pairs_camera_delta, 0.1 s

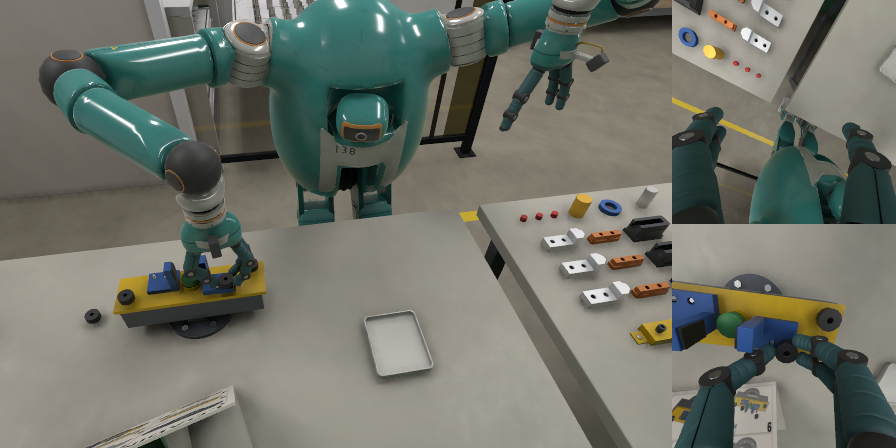R -193 91 730, -2 71 71, 94 -24 26, 19, tips 0 -18 145, 12 17 146, -12 20 147. L 362 -208 782, -2 72 70, -81 40 -43, 126, tips 0 75 145, 12 -74 147, -12 -74 147. Base. Camera 1548, 2 -71 -70

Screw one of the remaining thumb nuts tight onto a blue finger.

R: position x=+0 y=+1 z=-1 rotation rx=+0.1 ry=-4.3 rz=-4.2 grip=+7 thumb thumb_x=+0 thumb_y=-4 thumb_z=+0 index index_x=+0 index_y=+4 index_z=+0 middle middle_x=+0 middle_y=+4 middle_z=+0 | L: position x=+0 y=+0 z=+0 | base forward=+0 left=+0 turn_left=+0.0
